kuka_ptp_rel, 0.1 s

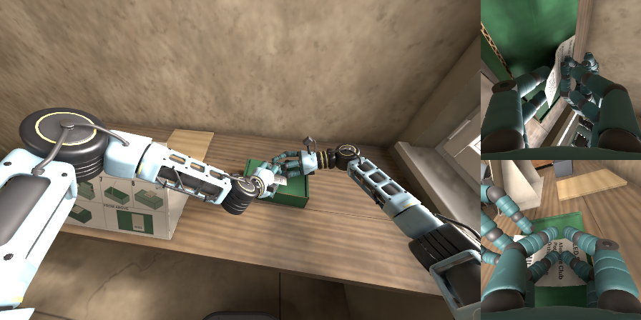R joints 44 40 -45 69 -55 66 -162, 569 -131 95, 15 93 -33, 96 -22 -20, 4, tips 19 -10 131, 19 10 131, -19 7 130, -19 -9 131. L joints 100 11 -122 107 18 -47 -64, 511 -106 103, 68 -50 -53, 54 -16 83, 24, tips 18 20 131, 19 -20 131, -19 -25 131, -19 20 131. Torso joints 658. Base. Head 0 45. Camera 133 -1 561, 71 0 -71, 0 -100 0

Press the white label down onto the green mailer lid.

R: GRIP(4.1)
L: PTP_REL {A1 0.18, A2 -0.01, A3 0.07, A4 0.01, A5 0.25, A6 0.05, A7 -0.11}
L: GRIP(35.1)
L: SET_thumb({thumb_x 0.0, thumb_y 1.9, thumb_z -0.1})
L: SET_index({index_x 0.0, index_y -2.0, index_z 0.0})
L: SET_middle({middle_x 0.0, middle_y -2.7, middle_z -0.2})
L: SET_ring({ring_x 0.0, ring_y 2.2, ring_z 0.0})
